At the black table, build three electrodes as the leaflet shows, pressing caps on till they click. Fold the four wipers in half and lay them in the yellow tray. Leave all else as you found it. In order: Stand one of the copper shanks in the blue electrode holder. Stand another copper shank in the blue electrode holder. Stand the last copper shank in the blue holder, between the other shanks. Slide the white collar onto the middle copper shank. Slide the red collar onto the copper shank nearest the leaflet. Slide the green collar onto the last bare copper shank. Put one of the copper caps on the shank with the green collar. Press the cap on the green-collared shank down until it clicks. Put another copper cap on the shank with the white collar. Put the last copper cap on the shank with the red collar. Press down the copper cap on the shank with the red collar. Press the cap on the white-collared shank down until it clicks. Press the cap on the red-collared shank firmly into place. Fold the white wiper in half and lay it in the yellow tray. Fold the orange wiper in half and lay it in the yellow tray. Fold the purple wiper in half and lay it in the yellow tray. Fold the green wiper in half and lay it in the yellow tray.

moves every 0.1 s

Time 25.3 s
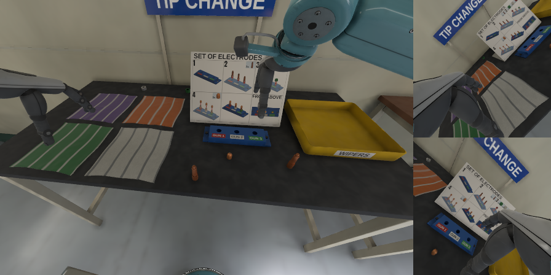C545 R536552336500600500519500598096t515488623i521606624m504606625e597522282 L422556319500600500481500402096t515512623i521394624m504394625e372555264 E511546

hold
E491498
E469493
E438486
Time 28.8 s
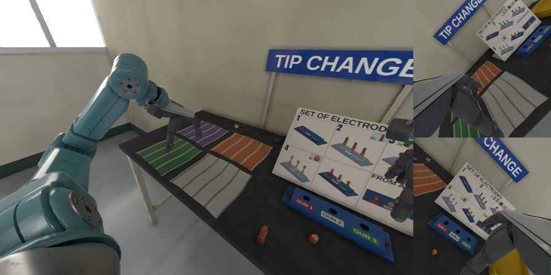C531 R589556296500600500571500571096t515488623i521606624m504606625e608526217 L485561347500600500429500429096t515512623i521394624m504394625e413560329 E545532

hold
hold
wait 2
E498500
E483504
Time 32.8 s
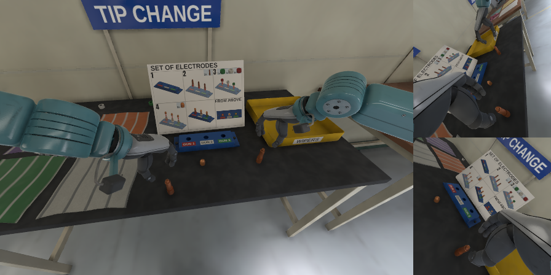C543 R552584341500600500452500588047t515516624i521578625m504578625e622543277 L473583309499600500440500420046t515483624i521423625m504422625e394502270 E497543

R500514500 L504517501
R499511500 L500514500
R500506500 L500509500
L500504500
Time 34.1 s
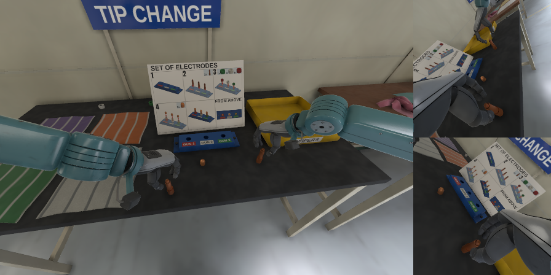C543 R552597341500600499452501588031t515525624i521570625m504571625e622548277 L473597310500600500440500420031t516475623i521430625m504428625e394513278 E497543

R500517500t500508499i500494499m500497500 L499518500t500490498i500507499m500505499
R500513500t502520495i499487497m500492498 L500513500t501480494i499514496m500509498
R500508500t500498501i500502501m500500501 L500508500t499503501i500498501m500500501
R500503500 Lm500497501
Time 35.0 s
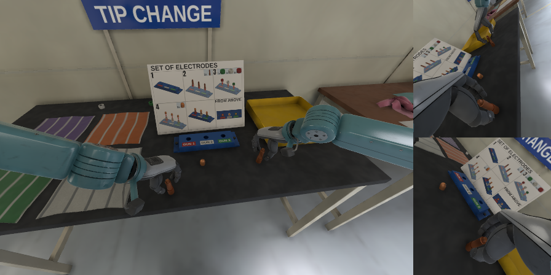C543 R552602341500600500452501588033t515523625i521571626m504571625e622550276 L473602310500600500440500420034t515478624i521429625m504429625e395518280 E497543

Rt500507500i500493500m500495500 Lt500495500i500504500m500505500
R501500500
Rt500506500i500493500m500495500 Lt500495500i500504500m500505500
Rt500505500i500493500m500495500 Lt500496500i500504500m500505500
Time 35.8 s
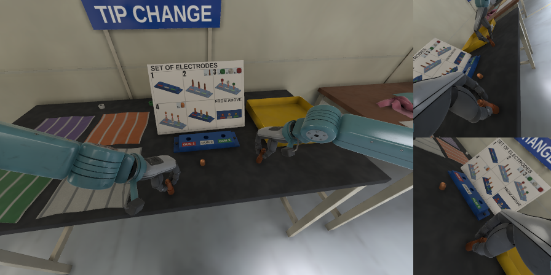C543 R552602341500600500452501588010t515534625i521557627m504560626e622550276 L473602310500600500440500420014t515468624i521438625m504440625e395518280 E497543

Rm500495500 Lt500496500i500504500m500505500
Rt501508497i500492497m500499499 Lt500496500i500504500m500503500
Rt501515495i499489497m500498498 Lt500501500i500505500m500500499
Rt501517495i499488497 Lt500499500i500501500m500502499
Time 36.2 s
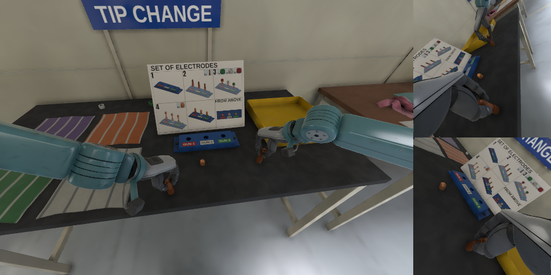C543 R552602341500600500452501588007t515535624i521554626m504560625e622550276 L473602310500600500439500420011t515468625i522442626m504442625e395518280 E497543

Rm500495498 Lt500492497i499504498m500504498
Lt501485495i499506497m500505498
Rt503514496m501493497 Li499507497m500505498
Lt501487496
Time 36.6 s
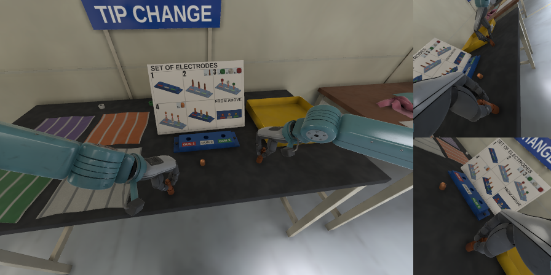C543 R552602341500600500452501588004t514537624i521552626m504561626e622550276 L473602310500600500439500420008t516465624i521442625m504443625e395518280 E497543

Rt503514495m501492496
Rt502514495m501491496
Rt501514495
hold
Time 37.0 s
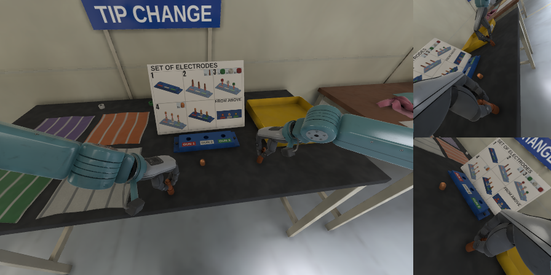C543 R552602341500600500452501588002t516538624i521549625m504561626e622550276 L473602310500600500439500420007t516465624i521442625m504443625e395518280 E497543

hold
Rt500509497i500496499m500493497
Rt500503499i500499499m500498499
Rt500499500i500501500m500501500
Rt500499500i500502500m500501500
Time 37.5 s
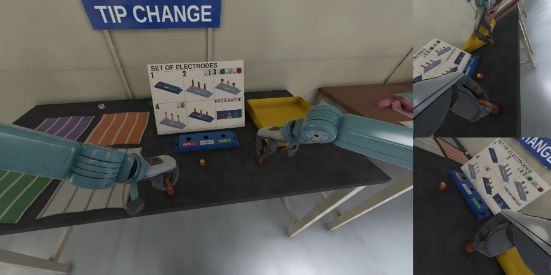C543 R552602341500600500452501588004t516537624i521550625m504562626e622550276 L473602310500600500439500420007t516465624i521442625m504443625e395518280 E497543

Rt500498500i500503500m500502500
Rt500498500i500503500m500502500
Rt500494500i500510500m500506499
Rt499489500i500517501m500510500 Lt500488496
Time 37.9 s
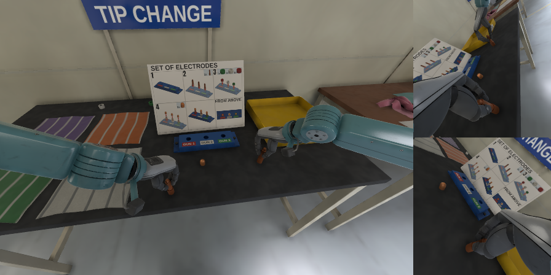C543 R552602341500600500452501588013t516533624i521556625m504566625e622550276 L473602310500600500440500420007t516465624i521442625m504443625e395518280 E497543

Rt499489500i500516501m500508500
Rm500503500
Rt500497500m500499500
hold
hold
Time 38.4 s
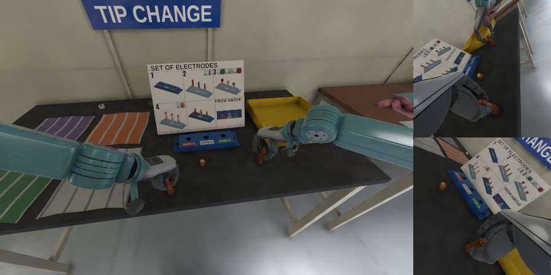C543 R552602341500600500452501588031t515524624i521570626m504571626e622550276 L473602310500600500440500420007t515465624i521442625m504443625e395518280 E497543

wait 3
R502500500
R503500500
R503500500
Lt499489496
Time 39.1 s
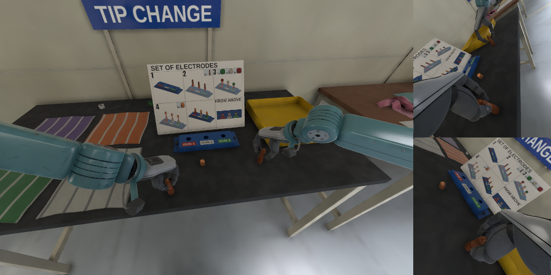C543 R553602341500600500452501588031t515524624i521570626m504571626e623550276 L473602310500600500440500420007t515465624i521442625m504443625e395518280 E497543

hold
hold
Rt500506500i500494500m500493500
Rt500511500m500488500
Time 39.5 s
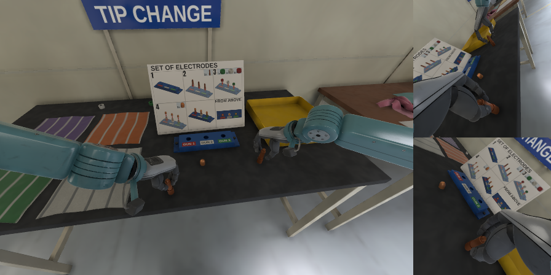C543 R553602341500600500452501588029t515525624i521569626m504569626e623550276 L473602310500600500440500420007t515465624i521442625m504443625e395518280 E497543

Rt500505500i500494500m500494500
Rt500504500i500493500m500494499
Ri500497499m500498499
Rt501507498i499495498m500496499
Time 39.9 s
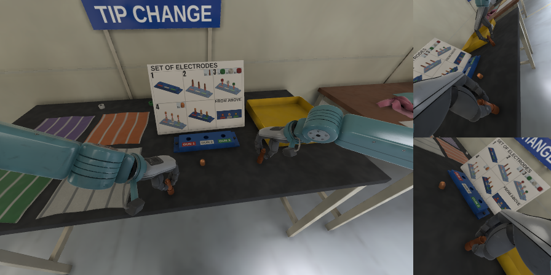C543 R553602341500600500452501588014t515532625i521561626m504560625e623550276 L473602310500600500440500420007t515465624i521442625m504443625e395518280 E497543

Rt500503500i500498500m500499500
Rt500505498i500495499m500499499
Rt500509498i500491498m500498499
Rt501511497i499491497m500497499
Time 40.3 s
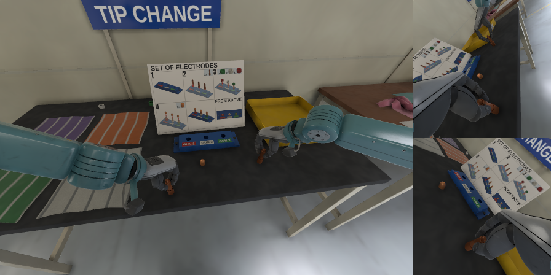C543 R553602341500600500452501588010t515534624i521559625m504559625e623550276 L473602310500600500440500420007t515465624i521442625m504443625e395518280 E497543

Rt501511497i499491497m500496499
Rt502511496i499491497
Rt502510497
Rt501508498i500493498
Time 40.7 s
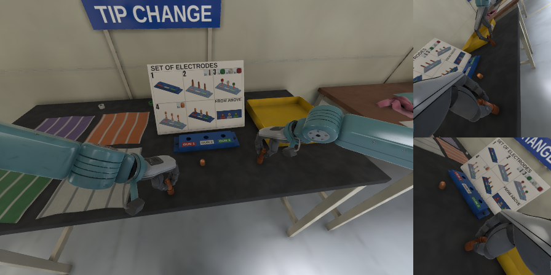C543 R553602341500600500452501588008t515535624i521559625m504557625e623550276 L473602310500600500440500420007t515465624i521442625m504443625e395518280 E497543

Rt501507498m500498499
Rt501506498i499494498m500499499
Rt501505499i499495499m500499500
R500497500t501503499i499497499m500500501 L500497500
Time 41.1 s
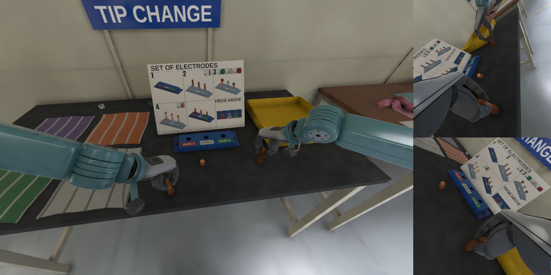C543 R553602341500600500452501588009t515534624i521559625m504557624e623550276 L473602310500600500440500420007t515465624i521442625m504443625e395518280 E497543

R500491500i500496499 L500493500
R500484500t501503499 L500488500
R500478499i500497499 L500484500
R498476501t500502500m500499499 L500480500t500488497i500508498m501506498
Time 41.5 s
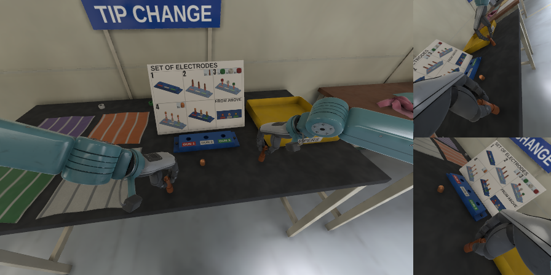C543 R553597341500600500452501588009t516534624i521557625m504559626e623548276 L473598310500600500440500420007t515465624i521442625m503443625e394515278 E497543

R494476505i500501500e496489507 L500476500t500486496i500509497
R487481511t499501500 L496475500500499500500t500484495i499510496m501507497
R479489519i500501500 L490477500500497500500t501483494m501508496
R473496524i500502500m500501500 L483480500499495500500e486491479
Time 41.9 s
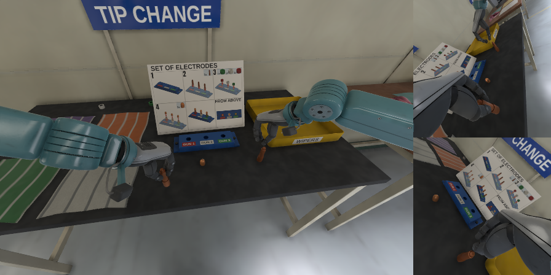C543 R548588346500600499452501588008t515535624i521557625m504558625e618545282 L471588310500600501441501419007t515465624i521443625m504442626e393507273 E497543

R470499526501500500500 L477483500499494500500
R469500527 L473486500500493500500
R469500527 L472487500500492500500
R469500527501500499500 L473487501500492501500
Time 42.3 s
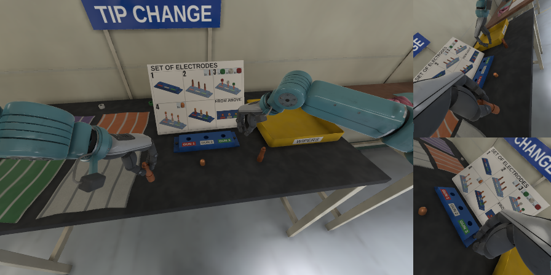C543 R535588357500600500452500587009t515535624i521559625m504559625e606546293 L460581310501600500450500414007t515465624i521443625m504443626e385506262 E497543

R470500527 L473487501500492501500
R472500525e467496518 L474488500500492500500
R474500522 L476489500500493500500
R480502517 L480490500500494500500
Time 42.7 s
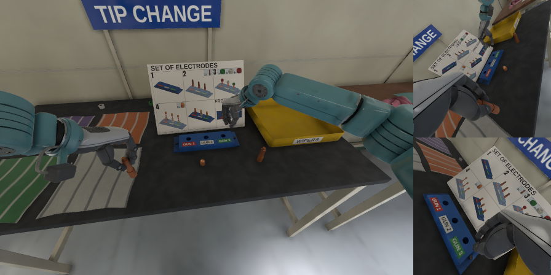C543 R523588368501600500452501587009t515535624i521559625m504559625e591545301 L449576310500600500460500409007t515465624i521443625m504443626e378509251 E497543

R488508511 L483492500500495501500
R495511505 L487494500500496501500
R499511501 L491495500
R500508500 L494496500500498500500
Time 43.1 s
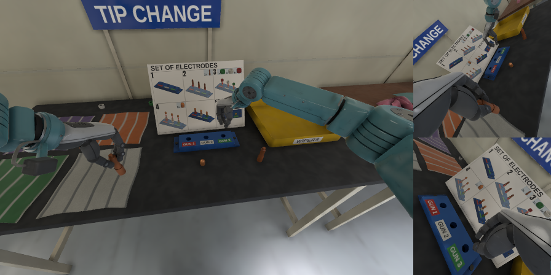C543 R519592371501600500452500587009t515535624i521559625m504559625e587547303 L443573310500600500465500406007t515465624i521443625m504443626e375511246 E497543

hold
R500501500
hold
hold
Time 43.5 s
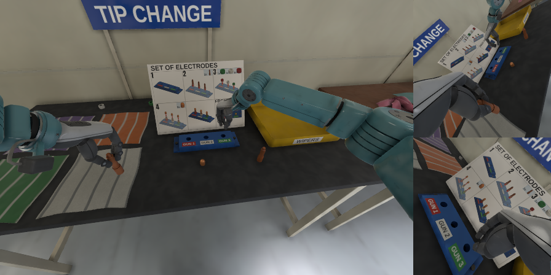C543 R519593371501600500452500588009t515535624i521559625m504559625e587547303 L443573310500600500466500406007t515465624i521443625m504443626e375511245 E497543

R500494500t500494500i500506500m500506500 L497500500
R501487500t500488500i500512500m500512500 L493500500
R502483498 L488500499
R506483495 L486500499
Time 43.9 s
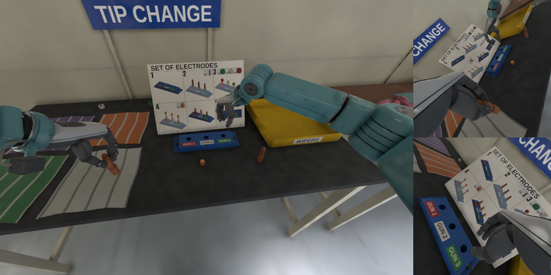C543 R520588370501600501452500587030t515525624i521570625m504570625e587545303 L439573310500600500466500406007t515465624i521443625m504443626e373514243 E497543

R515488488 L483500499
R524494482 L481501498
R529498476 L479500498
R532499474e536497480 L477500498
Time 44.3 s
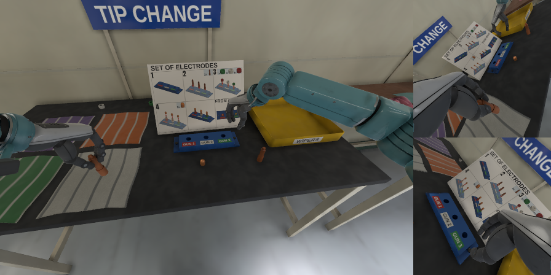C543 R530585362501600501452500588033t515523624i521571625m504571625e598545298 L431573309500600500466501406007t515465624i521443625m504443626e369522237 E497543

R533499473 L476500498
R533499473499500501500 L476501498
R534500473 L476501498
R533499473 L476501498
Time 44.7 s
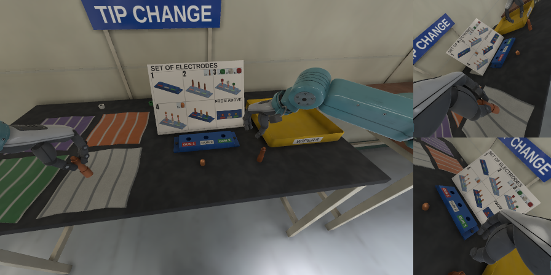C543 R545585350500600501452499588033t515523624i521571625m504571625e613544287 L420574308501600500466501406007t515465624i521443625m504443626e367535230 E497543

R529500476 L478500498
R524502481 L481500498t502483494
R516508488 L485500498
R508513494 L488501498
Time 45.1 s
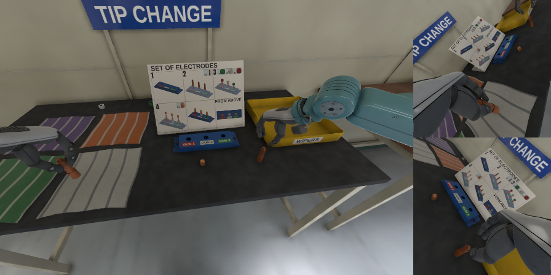C543 R553587343500600501452500588033t515523624i521571625m504571625e622545277 L413574307500600501466501406007t515465624i521443625m504443626e366545226 E497543

R502514498 L490500499
R500511500 L493500500
R500507500 L497500500
hold
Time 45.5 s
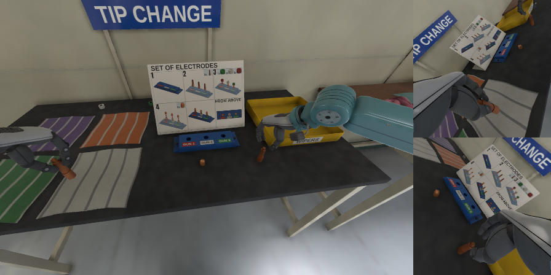C543 R554591343500600500452500588033t515523624i521571625m504571625e623546276 L410574307500600500466500406007t515465624i521443625m504443626e367548225 E497543

hold
hold
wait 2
Le501508503
Le502515506
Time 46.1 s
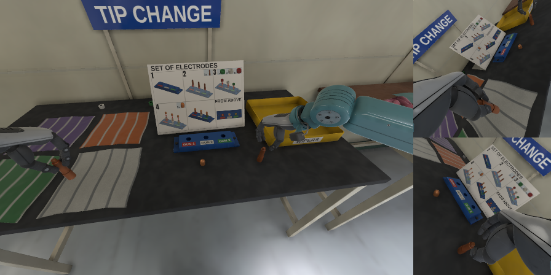C543 R554591343500600500452500588033t515523624i521571625m504571625e623546277 L410574307500600500466500406007t515465624i521443625m504443626e367549225 E497543

Le503518508
Le504520509
L500499500e505523510
Le507527512
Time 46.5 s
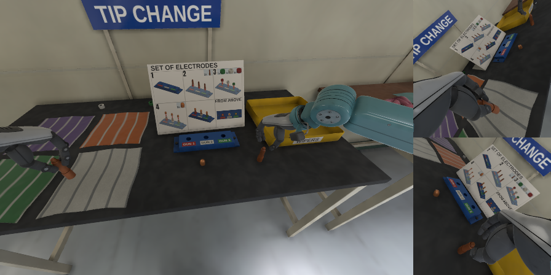C543 R554590343500600500452500588033t515523624i521571625m504571625e623546276 L410574307500600500466501406007t515465624i521443625m504443626e368557229 E497543

Le510529516
Le510525515
hold
hold
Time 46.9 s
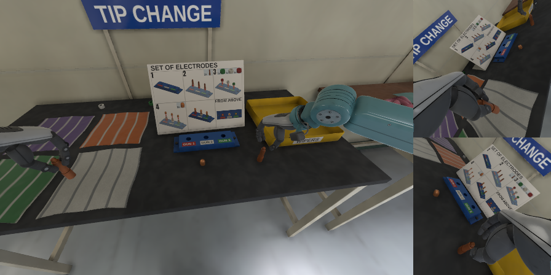C543 R554591343500600500452500588033t515523624i521571625m504571625e623546276 L410574307500600500466500406007t515465624i521443625m504443626e372567234 E497543

hold
L505500504
R500502500 L510501508500501500500
L515502512e500495514
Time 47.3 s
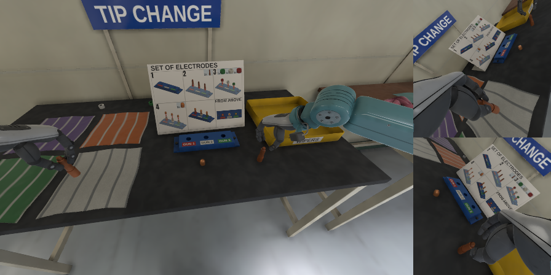C543 R554591343500600500452500588033t515523624i521571625m504571625e623546276 L413574309500600500465500406007t515465624i521443625m504443626e371565236 E497543

R500503500 L518503514500501500500e503498520
R500503500 L523503518500501500500e507503527
R500504500 L526504521501502500500e513509533
R500504500 L530504524501502500500
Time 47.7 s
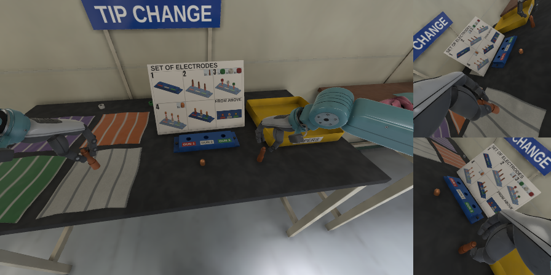C543 R554592343500600500452500588033t515523624i521571625m504571625e623547276 L423576317499600500463500407007t515465624i521443625m504443626e374567247 E497543

R500505500 L532505526501502500500
R500505500 L533504526501502500500
R500505500 L533504525501502500500
R500505500 L533504525501502501500
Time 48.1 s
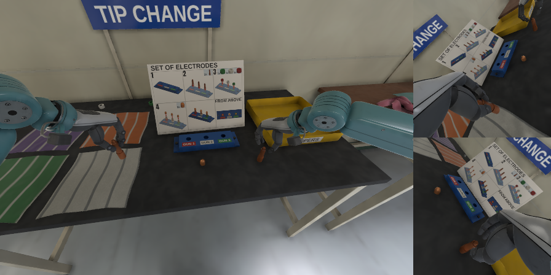C543 R554594343500600500452500588033t515523624i521571625m504571625e623548276 L437578329499600501461500408007t515465624i521443625m504443625e384571263 E497543

R500505500 L533505526501502501500
R500504500 L532505526501502500500
R500504500 L532505526501502500500
R500505500 L532505525501502500500
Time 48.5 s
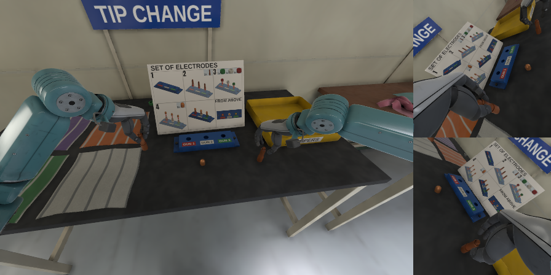C543 R553596343500600500452500588033t515523624i521571625m504571625e623548276 L451581340498600501458500409007t515465624i521443625m504443625e396573276 E497543

R500505500e500498500 L533505525501502500500
R500505499 L533504526501502500500
R500504500 L532504526501502500500
R500504500 L532505526501502500500t502483494i500509497m500508496
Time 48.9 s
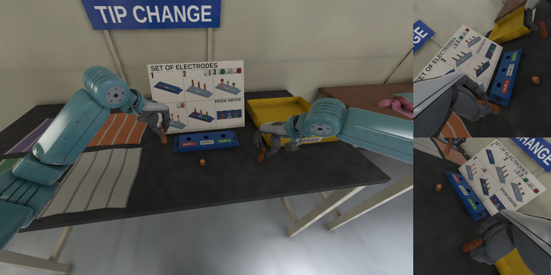C543 R553599343500600500452500588033t515523624i521571625m504571625e623548276 L465583351498600502455500411007t515465624i521443625m504443625e408572285 E497543

R500504500 L532505526
R500505499 L533504526502502500500
R500505500 L532505525
R500504500 L527507521501502500500
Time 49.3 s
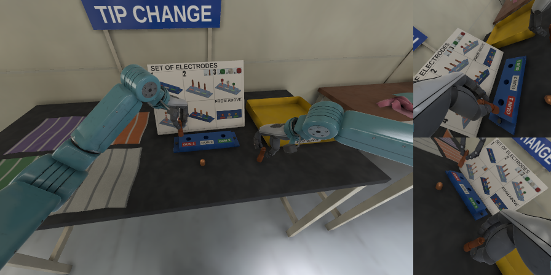C543 R553601343500600500452500588033t515523624i521571625m504571625e622549276 L479585362497600503453501412006t516464624i522443625m504443625e422569292 E497543

R500503500 L520508517
R500503500 L512512510
R500502500 L505516504
R500502500 L501515501
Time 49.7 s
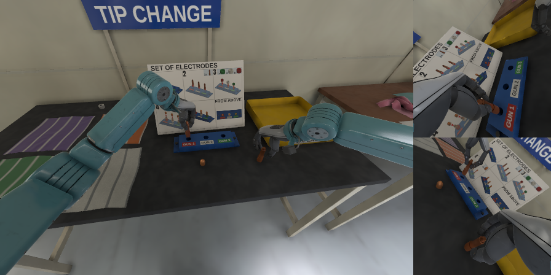C543 R554602343500600500452500588033t515523624i521571625m504571625e622550276 L483591365497600503452501412006t516464624i522443625m504443625e428570294 E497543

L500511500
L500506500
L500502500
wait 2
Rt500506500i500496500m500495500
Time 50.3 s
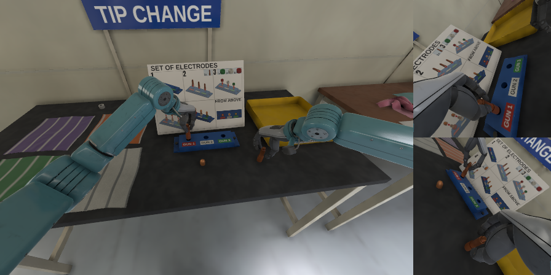C543 R554602343500600500452500588033t515523624i521571625m504571625e622550276 L483593366498600503452502412006t516464624i522443625m504443625e428571293 E497543

R500500499t500511500i500490500m500489500
Rt500512500i500489500m500488500
Rt500509500i500489500m500495500
Rt500503500i500495500m500495500
